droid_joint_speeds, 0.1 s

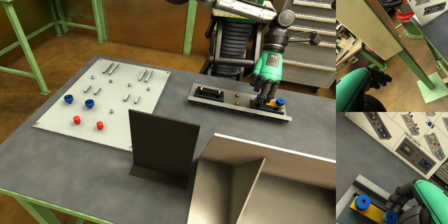R joints 78 20 -94 97 36 -84 95, 506 8 42, 0 0 -100, 98 -21 0, 22, tips 17 28 125, 24 65 125, 5 66 125, -10 43 56, -22 42 51. L joints -4 46 51 123 63 -102 -4, 352 481 229, 0 0 -100, -100 0 0, 96, tips 15 12 123, 21 -106 124, 4 -106 125, -13 -107 122, -28 -104 102. Torso joints 283. Base. Camera 1056 -263 457, -72 -3 -69, -10 99 6

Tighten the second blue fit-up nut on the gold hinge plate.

[0.16, 0.49, -0.12, 0.15, 0.41, 1.39, -1.81, 0.72, 0.000, 0.000, 0.000, -0.001, 0.015, 0.000, 0.000, 0.000, 0.000, 0.000, 0.000, 0.000, 0.000, 0.000, 0.000, 0.01, 0.01, 0.00, -0.02, 0.01, 0.00, 0.00, 0.00, 0.000, 0.000, 0.000, 0.000, 0.000, 0.000, 0.000, 0.000, 0.000, 0.000, 0.000, 0.000, 0.000, 0.000, 0.000, -0.004, 0.000, 0.000, 0.00]
